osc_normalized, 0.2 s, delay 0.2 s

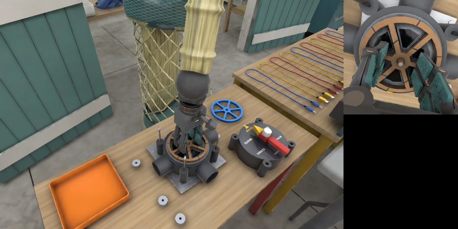R 522 -613 93, 0 -1 -100, -26 -97 1, 52. Camera 749 -975 645, -45 55 -71, 77 63 0

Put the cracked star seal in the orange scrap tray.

[-0.002, 0.001, 0.001, 0.000, 0.000, 0.000, 0.51]
